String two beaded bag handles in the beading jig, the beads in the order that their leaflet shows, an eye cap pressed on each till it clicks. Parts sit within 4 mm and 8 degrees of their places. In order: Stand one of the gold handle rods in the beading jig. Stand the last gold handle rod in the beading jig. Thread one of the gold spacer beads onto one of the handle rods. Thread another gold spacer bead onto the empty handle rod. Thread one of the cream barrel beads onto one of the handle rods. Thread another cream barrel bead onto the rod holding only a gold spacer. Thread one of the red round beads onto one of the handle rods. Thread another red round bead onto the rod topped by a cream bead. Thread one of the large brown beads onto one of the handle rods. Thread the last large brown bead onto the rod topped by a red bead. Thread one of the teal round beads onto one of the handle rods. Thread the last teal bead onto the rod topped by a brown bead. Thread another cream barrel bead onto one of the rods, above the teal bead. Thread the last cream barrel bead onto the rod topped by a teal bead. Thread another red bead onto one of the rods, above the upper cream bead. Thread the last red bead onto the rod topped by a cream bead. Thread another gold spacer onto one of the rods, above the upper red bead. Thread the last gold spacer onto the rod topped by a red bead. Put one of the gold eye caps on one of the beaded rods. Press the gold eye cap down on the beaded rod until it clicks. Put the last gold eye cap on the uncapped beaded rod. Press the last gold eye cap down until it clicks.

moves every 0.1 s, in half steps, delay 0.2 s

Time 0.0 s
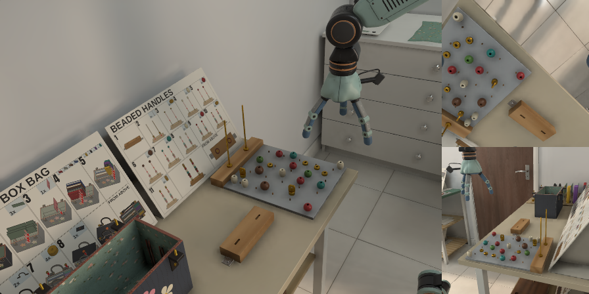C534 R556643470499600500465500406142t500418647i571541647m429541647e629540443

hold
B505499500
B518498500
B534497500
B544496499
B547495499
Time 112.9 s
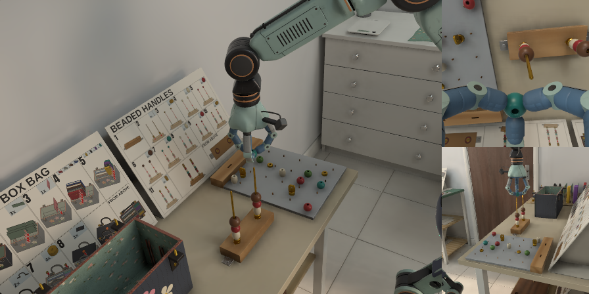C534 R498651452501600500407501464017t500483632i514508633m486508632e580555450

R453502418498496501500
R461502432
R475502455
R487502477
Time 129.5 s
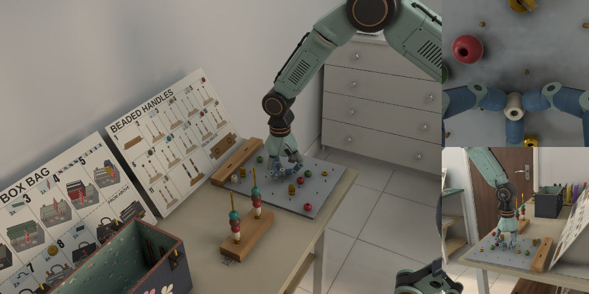C534 R524701502500600500404500527016t500483632i514508632m487507632e573571476

R495442491500496500500
R490422480500490500500
R479416460500484500500
R470418442499478498500
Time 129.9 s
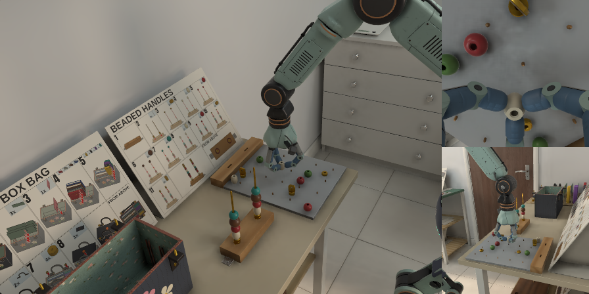C534 R523689500500600500403500524016t500483632i514508632m487507632e577564472

R463424433499476498500
R460422428500476500500
R460424428500476500500
R462426430498476499500
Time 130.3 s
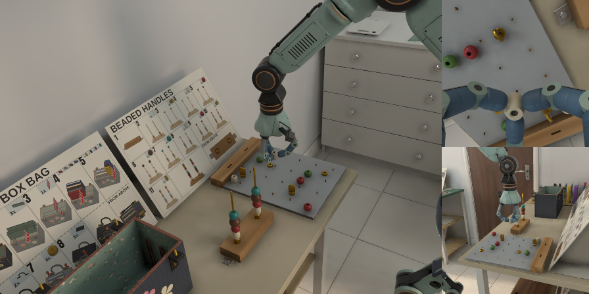C534 R514669484500600501400500504016t500483632i514508632m487507632e582556463

R459428426498476499500
R457436425500476500500
R453448418500476500500
R450462410498476501500
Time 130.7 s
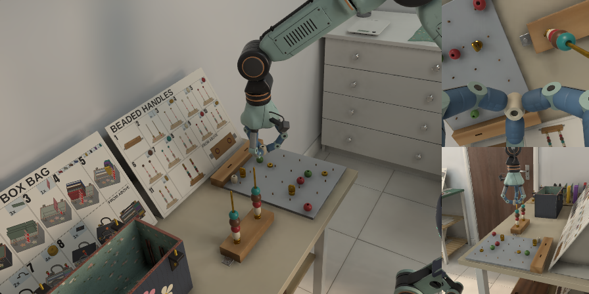C534 R506656469500600501401501488016t500483632i514508632m487507632e583553455

R447478407498476501500
R447492405498478501500
R449500410500480500500
R455504419500482500500t500502498m502499499
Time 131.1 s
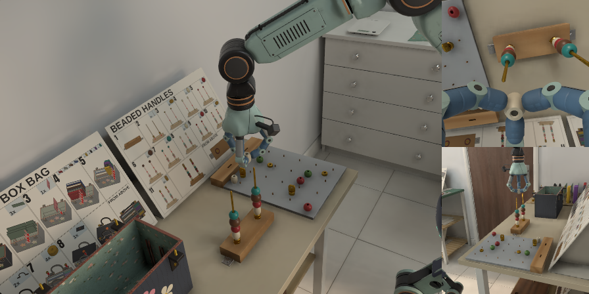C534 R495650448501600500405501470016t500483632i514508632m487507632e577557447

R467504441498490501500
R480502466
R492500486
hold
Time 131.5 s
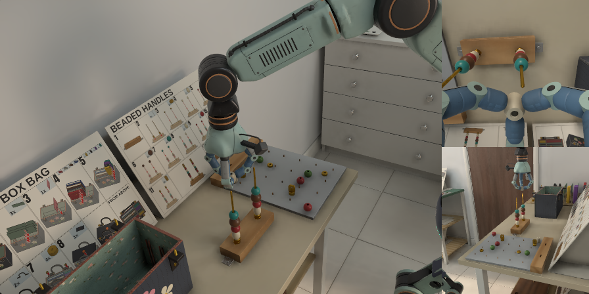C534 R488651435501600500407501462016t500483632i514508632m487507632e571563441

hold
R500500500
R500502500
R500514500
R500526500
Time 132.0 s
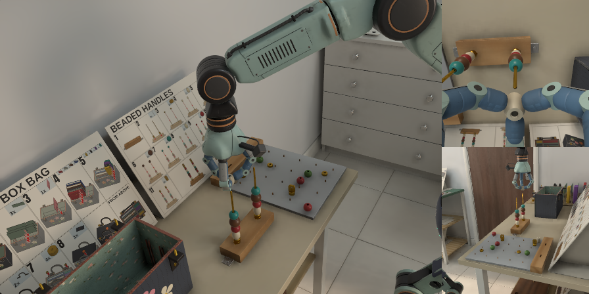C534 R488651434500600500407500462016t500483632i514508632m487507632e571563441

R500530500
R500532500
R500538500
R498542501
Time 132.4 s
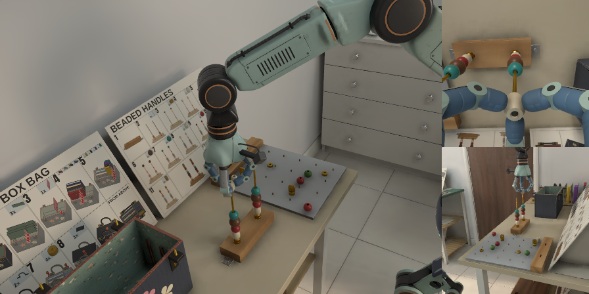C534 R488657434501600500407501462016t500483632i514508632m487507632e570565441

R500548500
R500550500
R500542500
R500528500
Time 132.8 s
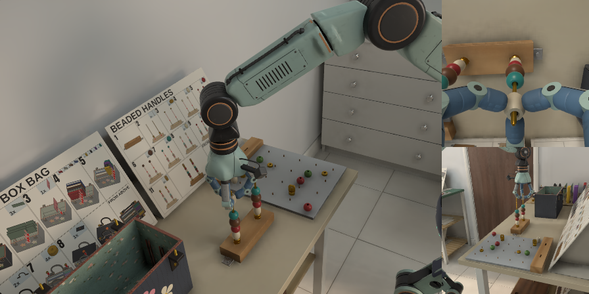C534 R488667434501600500407501462016t500483632i514508632m487507632e567568441

R500516500
hold
hold
hold
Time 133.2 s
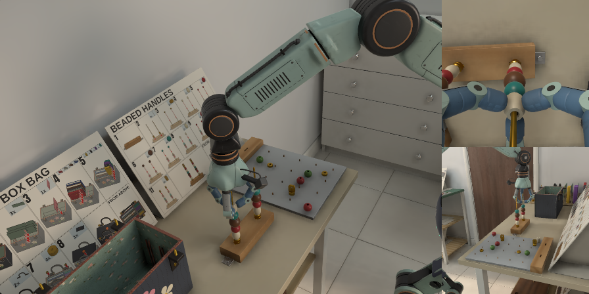C534 R488671434501600500407500462016t500483632i514508632m487507632e565570441

Rt500501500i499499499m501499500
Rt500499500i499500500m501500500
Rt500498500i502501500m498501500
Rt500497500i503502500m497502500
hold
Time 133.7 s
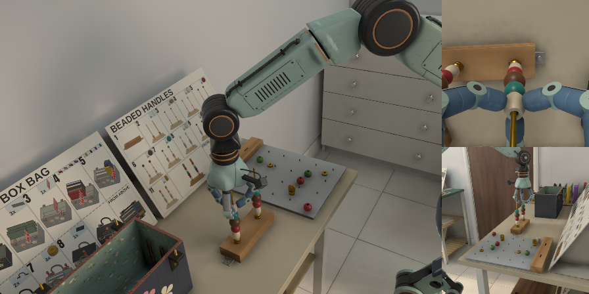C534 R488671434500600500407500462018t500482632i514508633m486508633e566570441

Ri503502500m497502500
hold
hold
R500494500
R500484500
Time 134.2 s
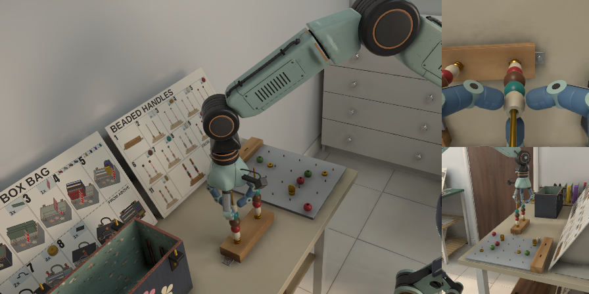C534 R488671434500600500407500462025t500480632i518510632m482510632e566570441

R500464500
R500444500
R500430500
R502426499
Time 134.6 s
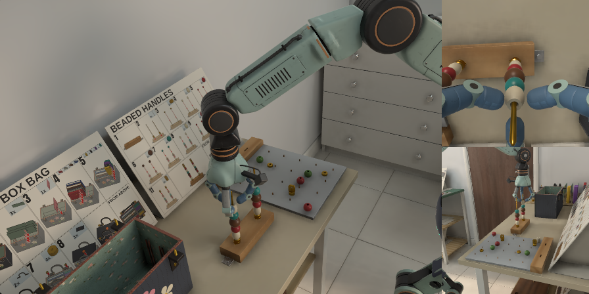C534 R488664434500600500407500462025t500480632i518510632m482510632e568567441

R500438500
R500458500
R499478498
R499492498
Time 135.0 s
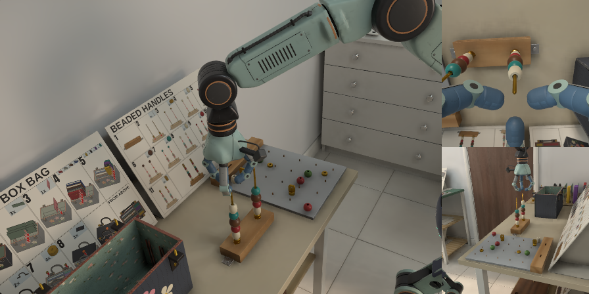C534 R488650434500600500407500462025t500480632i518510632m482510632e571563441

hold
hold
Rt500497503i502501503m498502503
Rt500485511i513508511m487508511
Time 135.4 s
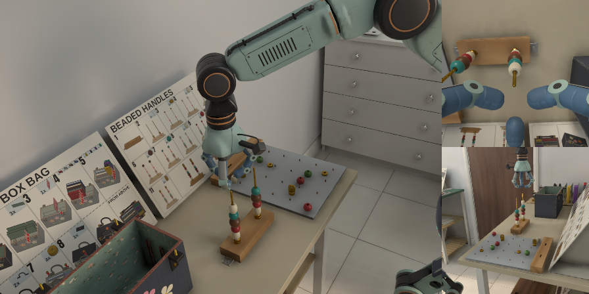C534 R488649434500600500407500462026t500479633i518511633m482510633e571563441

Rt500462516i532519516m468519516
Rt500448511i545526511m455526511
Rt500459504i540523503m460523503
Rt500474498
hold
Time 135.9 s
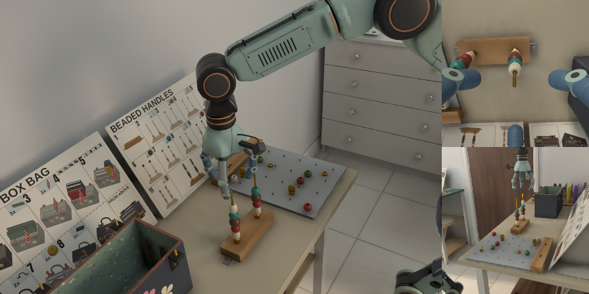C534 R488649434500600500407500462125t500429649i561535649m439535649e571563441

hold
hold
R501496510t500512500i490494500m510494500
R501496525t500513500
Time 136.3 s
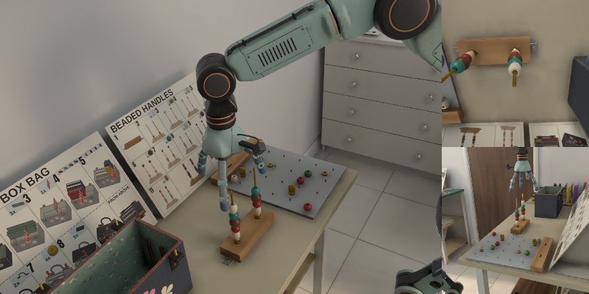C534 R488649434500600500407500462142t500419647i570541647m430541647e571563441

R501500548500508500500t500511499i491495499m509495499
R500506566500518500500t500507499i492495499m508495499
R500512577500526500500t500505500i491495500m509495500
R501518581500530500500t500505500i490494500m510494500
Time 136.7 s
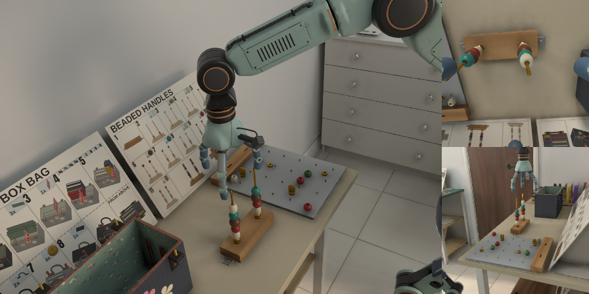C534 R488650446500600500404500471116t500434646i557533647m443533647e572563445

R501526579502532499500t500505500i490494500m510494500
R500534577502534499500t500507500i490494500m510494500
R501540572500534500500t500508500i490494500m510494500
R501544570500534500500t500508500i490494500m510494500
